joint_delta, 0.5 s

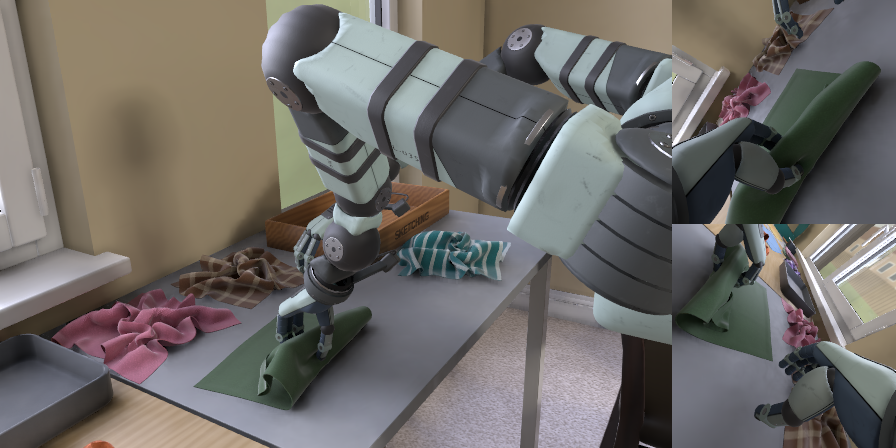R joints 108 27 32 75 -3 -24 -78, 608 -141 795, 6 7 -100, 49 87 9, 54, tips 13 6 104, 18 73 106, 3 73 105, -11 74 102. L joints 114 2 41 104 42 19 5, 501 45 764, -8 1 -100, -100 4 8, 17, tips 13 -26 103, 18 -55 105, 3 -54 105, -10 -51 102. Torso joints 646. Base. Camera 13 657 1223, 55 -77 -33, -82 -57 -4

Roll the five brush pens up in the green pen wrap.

R500499500499500499500501t500500500i500500500m500500500r500500500 L496503497498492497490484t501492498i500506499m500503499r500501500 B500500500
